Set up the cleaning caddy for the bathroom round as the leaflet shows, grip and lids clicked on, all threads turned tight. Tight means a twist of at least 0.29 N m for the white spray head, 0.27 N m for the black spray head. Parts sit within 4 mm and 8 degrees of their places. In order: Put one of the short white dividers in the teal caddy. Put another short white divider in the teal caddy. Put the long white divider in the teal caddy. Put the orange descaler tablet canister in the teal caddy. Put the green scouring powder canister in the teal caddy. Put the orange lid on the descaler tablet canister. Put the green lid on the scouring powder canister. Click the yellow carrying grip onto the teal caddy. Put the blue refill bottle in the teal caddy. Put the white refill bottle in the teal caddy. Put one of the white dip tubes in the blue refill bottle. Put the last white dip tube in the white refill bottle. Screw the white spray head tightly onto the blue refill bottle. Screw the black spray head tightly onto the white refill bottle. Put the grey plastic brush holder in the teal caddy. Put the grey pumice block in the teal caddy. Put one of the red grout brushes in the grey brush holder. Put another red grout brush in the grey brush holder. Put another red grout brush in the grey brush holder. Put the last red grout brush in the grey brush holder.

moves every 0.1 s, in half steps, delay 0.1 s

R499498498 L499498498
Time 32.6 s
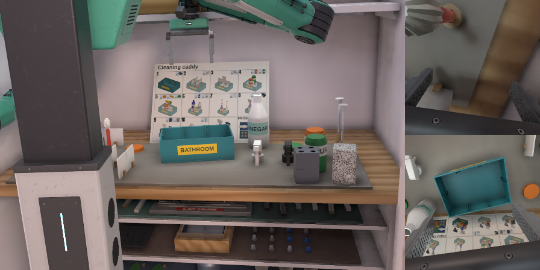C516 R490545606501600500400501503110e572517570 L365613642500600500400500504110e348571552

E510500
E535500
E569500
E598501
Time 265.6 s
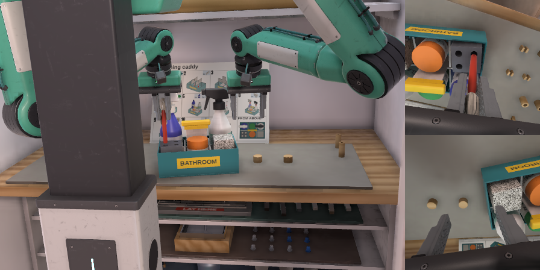C516 R528579567498596527400499497064e582533476 L470579568501598519400500504017e408554495

L498510498
L498510498
L498510498
hold
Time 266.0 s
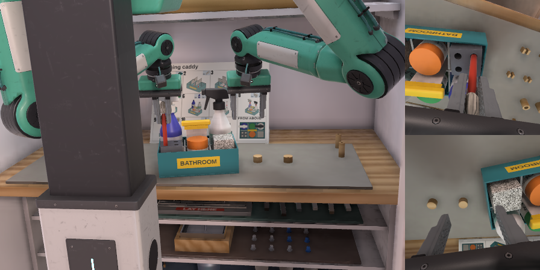C516 R528579567498596527400499496064e582533476 L470581568501598519400500504017e407554495

hold
hold
L498516498
L498534498
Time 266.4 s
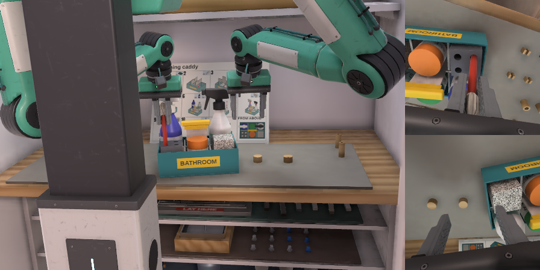C516 R528579567498596527400499496064e582533476 L469583568501598519400500504017e407554495

L498538498
L498532498
L498526498
L498520498
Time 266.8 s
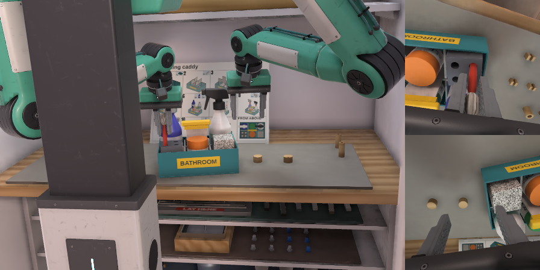C516 R528579567498596527400499496064e582533476 L469590568501598519400500504017e405554493

L498510498
hold
hold
L498500500500500500517
L498494498
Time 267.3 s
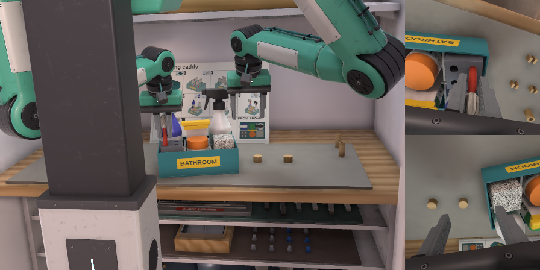C516 R528579567498596527400499496064e582533476 L469591568501598519400500504017e405554493

L499470494
L498440488500500498500
L494414485
L487402492500502500500
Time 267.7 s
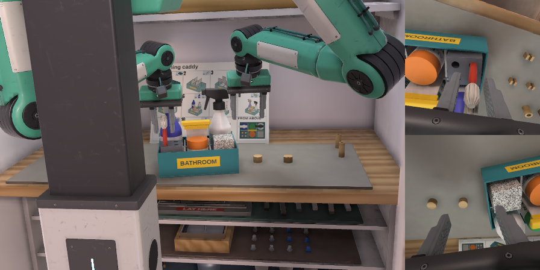C516 R528579567498596527400499496064e582533476 L469581566502598519400501504034e407554493

L463414524500506500500
L436438560500510500500
L413460578500514500500
L405470577500514500500
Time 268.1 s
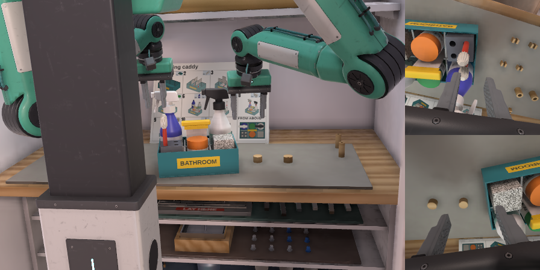C516 R528579567498596527400499496064e582534476 L461567574503598519400501509034e404554502

L399482570500514502500e436498556
L396490562500514502500
L394496559500514500500
L394498559502514500500
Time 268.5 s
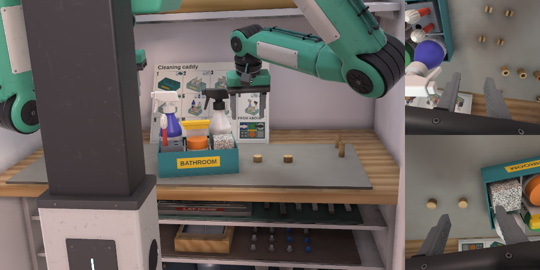C516 R528579567498596527400499496064e582533475 L440564588504598519402501520034e390553511

L392500559502514500500
L390500559502514500500
L389498557500512500500
L393498557500512500500
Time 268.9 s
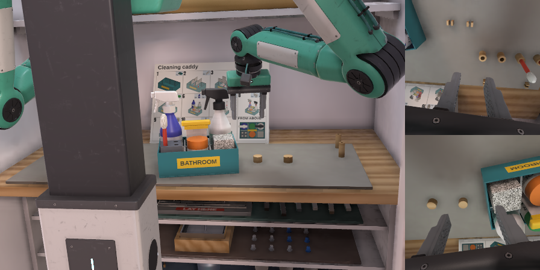C516 R528579567498596527400499496064e582533475 L417564601507598519405501530034e374550517

L393500557502514500500
L397502554502514500500
L408514548502514502500
L427528537502512502500
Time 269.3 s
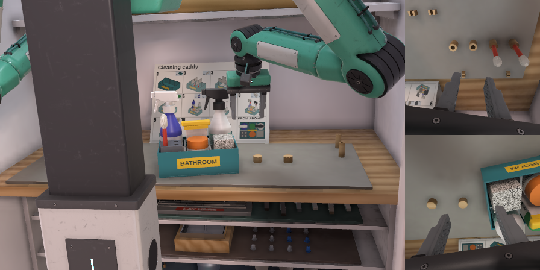C516 R527579567498596527400499496064e582533475 L395564612509598519408501539034e361545522

L455540523502510500500
L479542509502508500500
L496528499
hold
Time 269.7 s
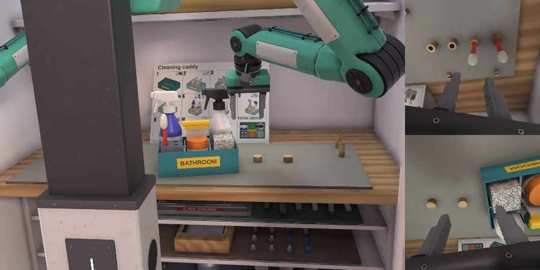C516 R527579567498596527400499496064e582533475 L387573617510598519411500545034e358544521

hold
hold
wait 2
L502498500
hold
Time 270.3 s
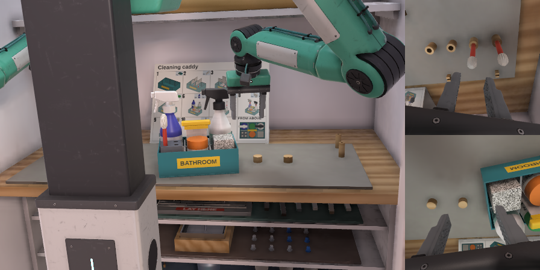C516 R527579567498596527400499496064e582533475 L387573617510598519411500545034e358544521

hold
hold
L502528502
L507556507
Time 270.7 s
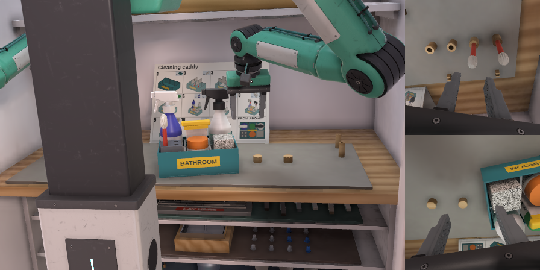C516 R527579567498596527400499496064e582533475 L388575617510598519411500545034e358544520

L508570511
L508564513e522510501
L505552509
L505538503
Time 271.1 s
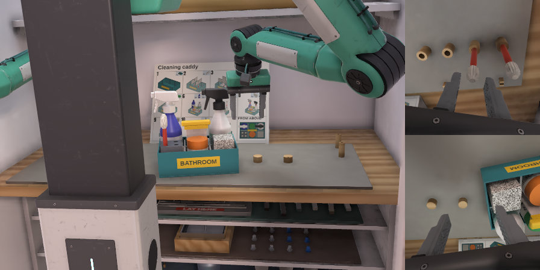C516 R527579567498596527400499496064e582533475 L389589620510598519411500545034e362546520

L500520502
hold
L500498498
hold
L500498498500500500496
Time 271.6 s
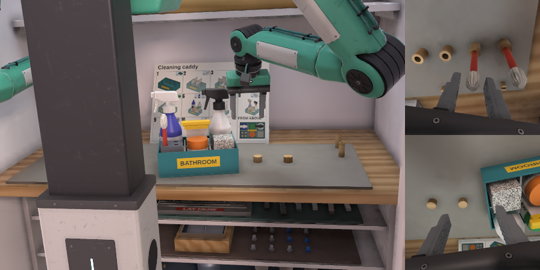C516 R527579567498596527400499496064e582533475 L389591620510598519411500545034e363546520

hold
hold
L500498498500500500496
hold
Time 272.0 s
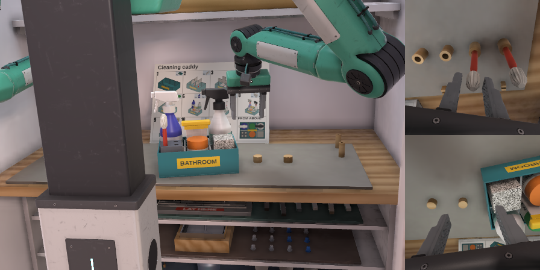C516 R527579567498596527400499497064e582533475 L389591620510598519411500545026e363546520

L500498498500500500496
hold
L500498498500500500496
hold
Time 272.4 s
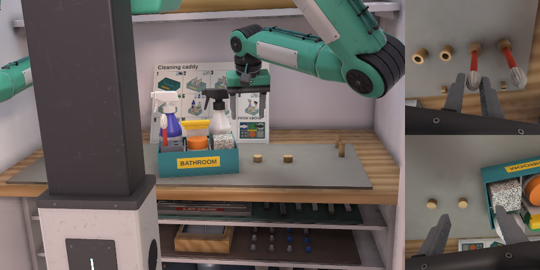C516 R527579567498596527400499496064e582533475 L389591620510598519411500545018e363546520

L500498498500500500496
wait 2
L500494498500500500506
L500468498
L500438498
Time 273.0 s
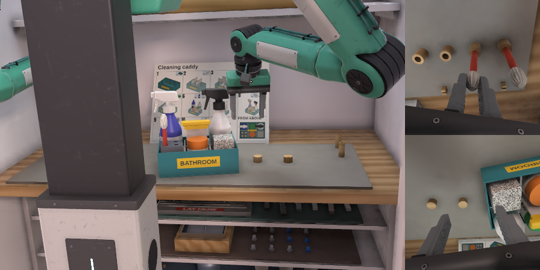C516 R527579567498596527400499497064e582533475 L389591620510598519411500545017e362546521

L501412496
L509402493500502500500
L541424476500506500500
L572458455500510500500
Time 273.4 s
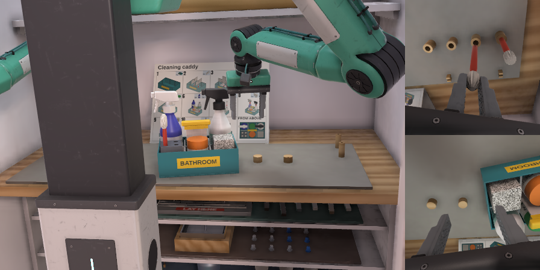C516 R527579567498596527400499497064e582533475 L391573619510598519411500546017e361544524

L585482434500512500500
L583486423500512500500
L580488417500512498500e528518459
L576490418500512498500
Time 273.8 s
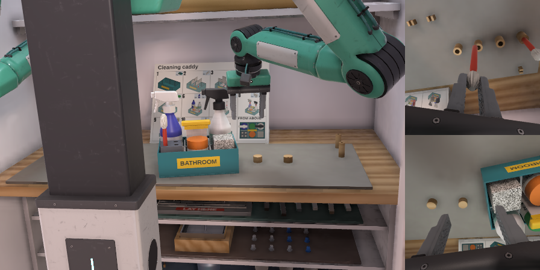C516 R528579567498596527400499497064e582533475 L410568604512598519416500554017e366548517

L576490418500512500500
L574490418500512500500
L574490418498512498500
L576490416498512498500
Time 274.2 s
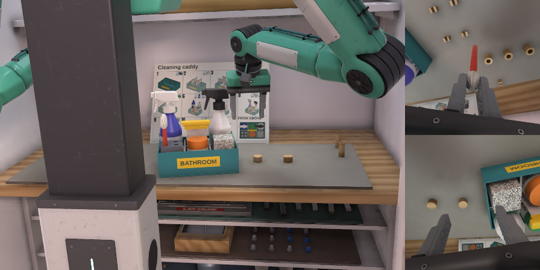C516 R528579567498596527400499497064e582534476 L426567587513598517421500561017e371550509

L577488420500512500500
L579488423500512500500
L586490430500512500500
L592490437500512498500
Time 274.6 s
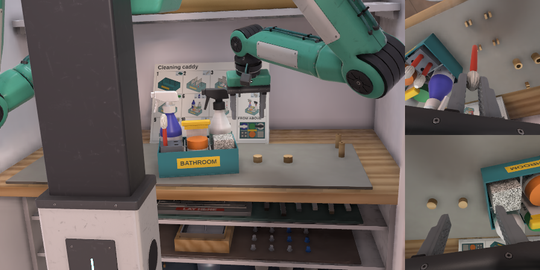C516 R528579567498596527400499497064e582534476 L444565571515598516426500568017e378552504

L595490445500512498500e566510496
L599488448500512500500e573508501
L600488452500512500500e574506505
L599490457500514498500
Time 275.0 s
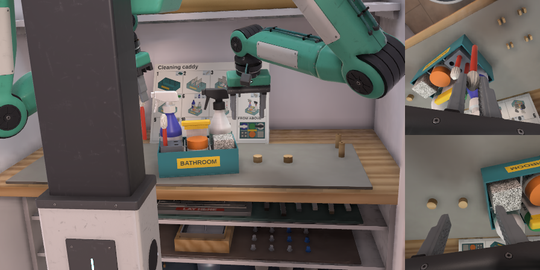C516 R528579567498596527400499497064e582533476 L464563561516598515432500574017e392554504

L591496484500516498500
L574500519500518500500
L535506557500516500500
L500512579500512498500
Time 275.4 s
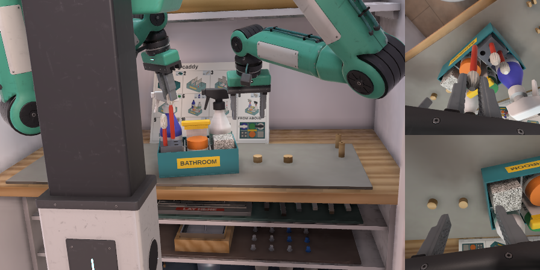C516 R528579567498596527400499497064e582534476 L479563562517598513441500580017e403554512

L481516574500508498500
L482516553500506498500
L490510526
hold
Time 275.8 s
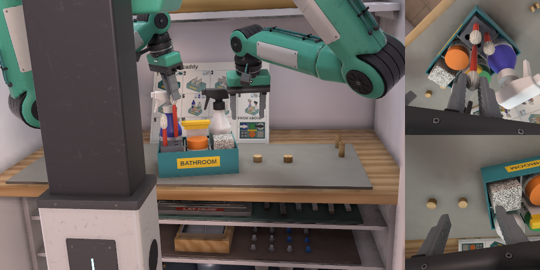C516 R527579568498596527400499496064e582534476 L477567576519598511445501584017e401553519

L500498498
hold
hold
hold
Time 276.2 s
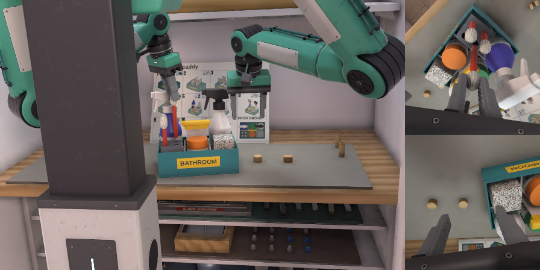C516 R528579567498596527400499497064e582534476 L477567576519598511445501584017e401553519

L496498499
L496498499
hold
hold
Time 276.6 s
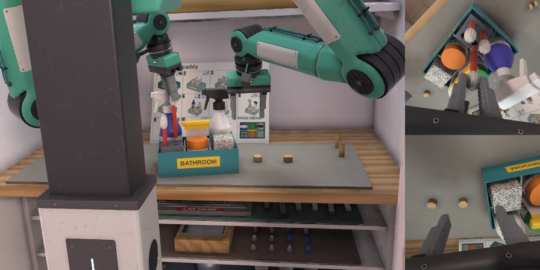C516 R528579567498596527400499496064e582534476 L477567576519598511445501584017e401553519

L498502498500502500500
L497506496
L497508496500502500500
L497510496
L497510496
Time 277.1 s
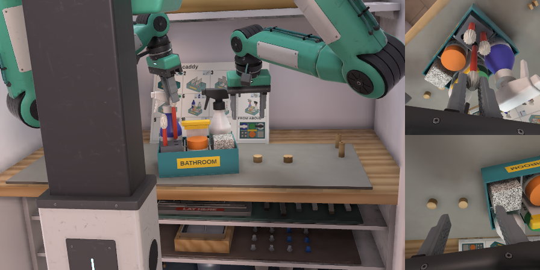C516 R528579567498596527400499496064e582534476 L477568576519598511446501584017e400553519

L498512498
L498512498
L498508498
hold
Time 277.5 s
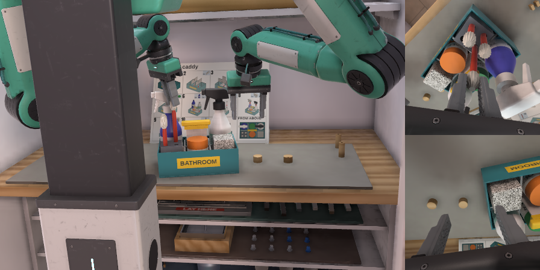C516 R528579567498596527400499497064e582534476 L477571576519598511446501584017e399553518

hold
L498516498
L498534498
L498540498
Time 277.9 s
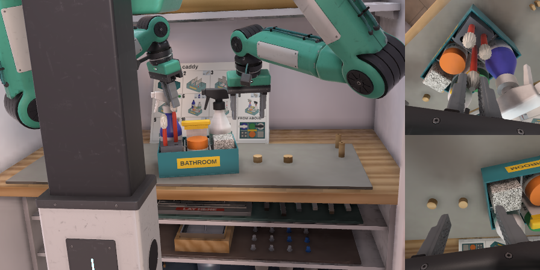C516 R528579567498596527400499496064e582534476 L477573576519598511446501584017e399553517

L498536498
L498526498
L498520498
L498510498
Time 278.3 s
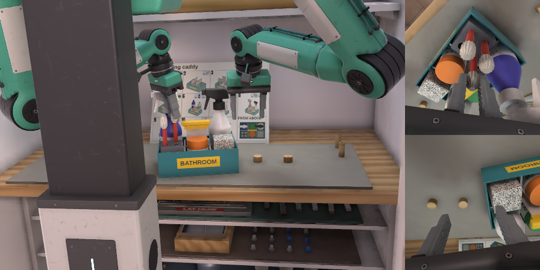C516 R528579567498596527400499496064e582534476 L477580576519598511446501584017e397553515

hold
hold
L498500498500500500517
L496492499
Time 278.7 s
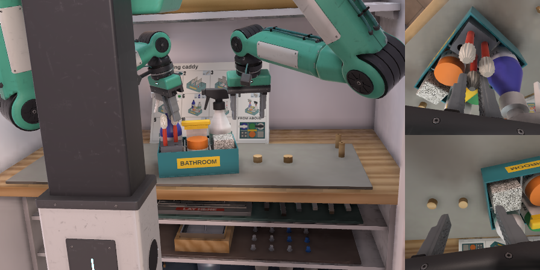C516 R528579567498596527400499497064e582534476 L477581576519598511446501584027e397553515

L493468495
L483444495
L459434498502492500500
L432440506502480502500
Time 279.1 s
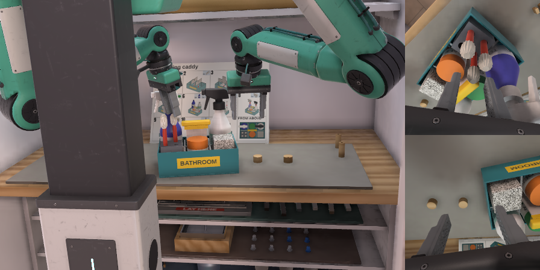C516 R528579567498596527400499496064e582534476 L474574575519598511446501584034e396553516

L403464517502470502500
L385488528504462501500
L376500533504458501500
L374500535505456503500e450496467
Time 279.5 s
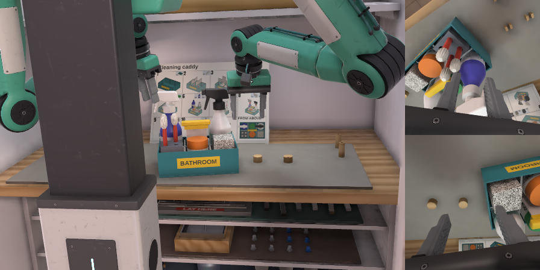C516 R528579567498596527400499496064e582534476 L454567579515597518428498570034e385553511

L377498545505458503500e460496476
L383498556506458501500
L391500567506458499500
L396500575508458499500
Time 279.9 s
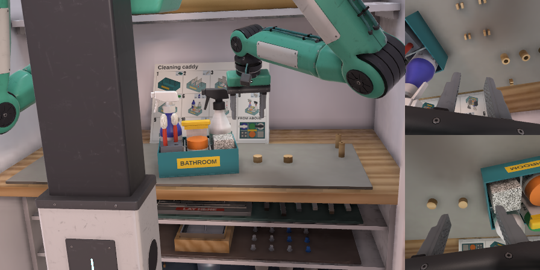C516 R528579567498596527400499497064e582533476 L427567592507597525409496541034e378552507

L397498578510458498500
L397500578510458498500
L398508572510458498500
L397520564510456498500
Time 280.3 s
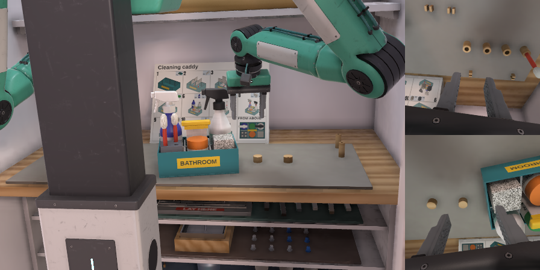C516 R528579567498596527400499496064e582533476 L408567606501595531401496516034e375551511

L396542548512456498500
L403560529514460498500
L413570511512464498500
L426566503512468496500
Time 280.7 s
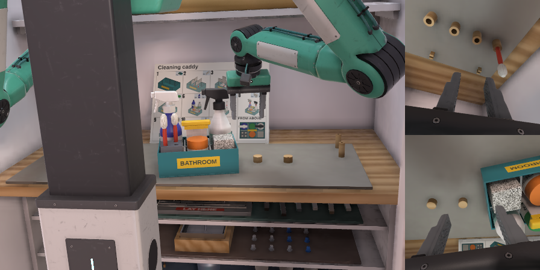C516 R527579568498596527400499496064e582533476 L387577615492592538401497486034e374551506

L443554501510476497500
L460540500508484499500
L478522499504490501500
hold
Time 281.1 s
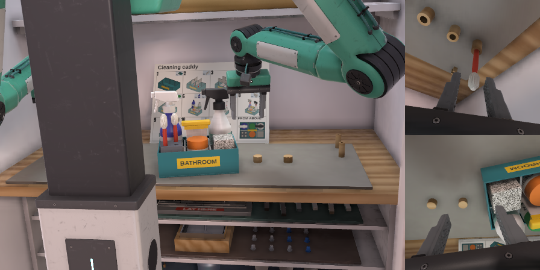C516 R527579567498596527400499497064e582533476 L376587615487590541405500470034e375552502

hold
hold
L500500498
L498504500
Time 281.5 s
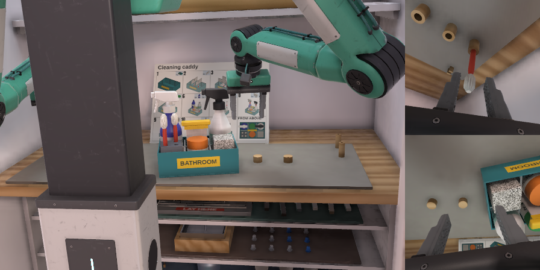C516 R527579567498596527400499497064e582533476 L376587615487590541405500469034e375552502

L496526511
L493550521
L492562526
L492560526
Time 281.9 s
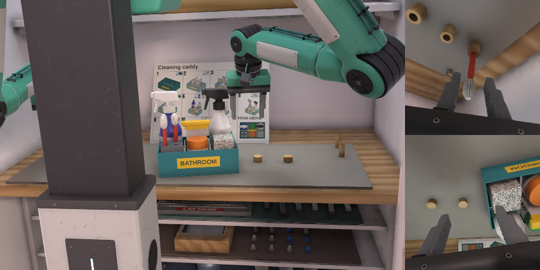C516 R527579567498596527400499496064e582533476 L375594619487590541405500469034e376552505

L493550521
L496534515
L497518505
hold
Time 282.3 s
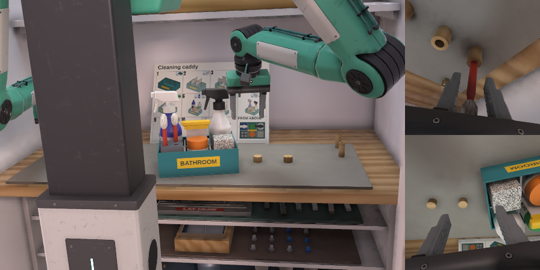C516 R527579568498596527400499496064e582533476 L373604623487590541405500469034e377552508

hold
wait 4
L502498500
hold
hold
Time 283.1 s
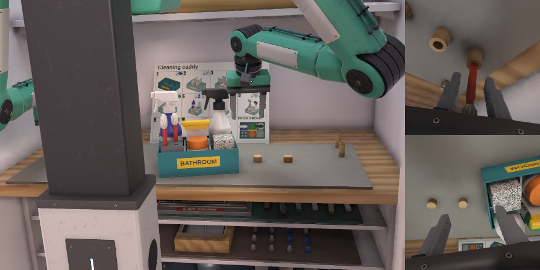C516 R527579567498596527400499497064e582533476 L374604623487590541405500469034e377552508

hold
L500498498500502500496
hold
L500498498500500500500
L500498498500500500496
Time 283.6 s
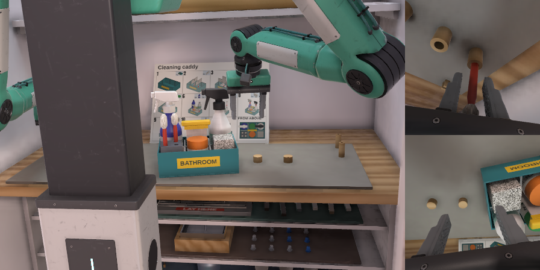C516 R527579567498596527400499497064e582533476 L374604623487590541405500470030e377552508

hold
L498498498500500500496
hold
L500500498500500500496
